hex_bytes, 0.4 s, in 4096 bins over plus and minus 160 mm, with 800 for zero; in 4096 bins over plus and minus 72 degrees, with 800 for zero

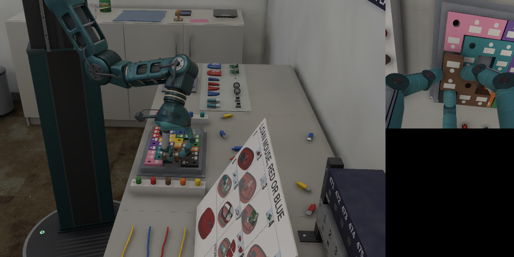R -51 626 1021, 1 100 0, 42 -1 91, 28, tips 0 -19 152, 21 12 152, -19 11 153. Base. Camera 687, 0 47 88, 100 0 0

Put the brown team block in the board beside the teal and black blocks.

7F77FA848800800800EA6800800800800800800800800800800800800
